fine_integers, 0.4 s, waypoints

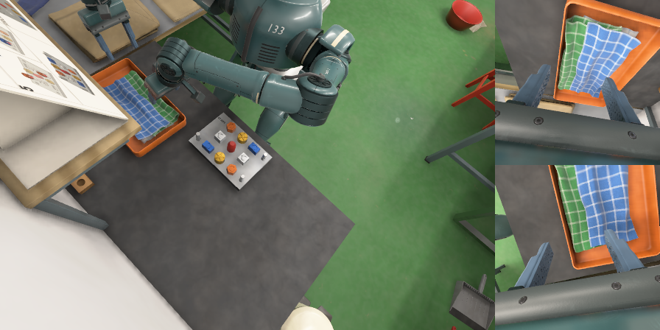R 397 -279 159, 4 34 -94, 99 -12 0, 71. L 421 -81 162, -2 -35 -94, 99 -11 2, 71. Base. Camera 691 309 800, -37 -11 -92, -62 77 16
39687,-27864,15876,-21631,-19119,-3829,7090,42146,-8149,16168,21402,19106,-3624,7050,0,0,0

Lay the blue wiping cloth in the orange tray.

35266,-26895,19297,-21596,-19061,-3785,7990,37770,-6756,19471,21444,19160,-3680,7950,-6,4,1
